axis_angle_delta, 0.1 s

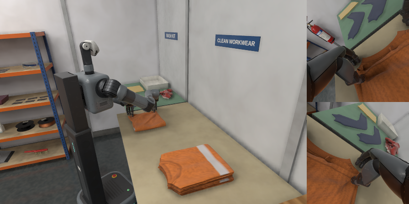R 622 22 23, -4 -9 -100, 52 85 -10, 40, tips 16 18 124, 26 75 124, 6 75 125, -15 75 121. L 424 111 22, -4 -9 -99, -42 -90 10, 45, tips 17 -16 124, 26 -77 124, 6 -78 124, -15 -78 121. Base. Camera -460 -1245 791, 60 70 -38, 74 -67 -6

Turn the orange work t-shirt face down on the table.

right position: 0.0 0.0 -0.1; thumb: 0.0 0.0 0.1; index: 0.0 0.0 0.0; middle: 0.0 0.0 0.0; ring: 0.0 0.0 0.0
left position: 0.0 0.1 -0.1; thumb: 0.0 0.0 0.0; index: 0.0 0.0 0.0; middle: 0.0 0.0 0.0; ring: 0.0 0.0 0.0
base: 0.0 0.0 0.0
